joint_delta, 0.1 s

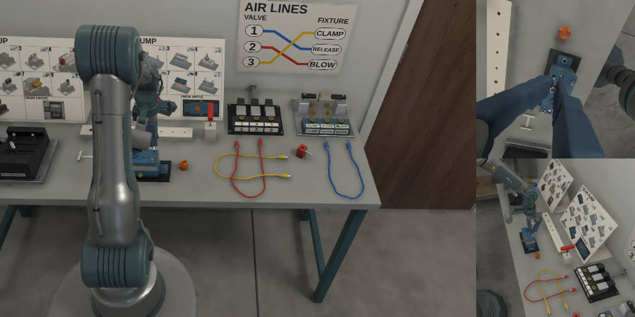R joints -17 27 111 0 41 -89, 509 149 980, 0 0 -100, -96 -29 0, 8. Torso joints 214. Camera -329 -312 1928, 66 14 -73, 27 -96 6

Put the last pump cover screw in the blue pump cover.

R500501500500499500492
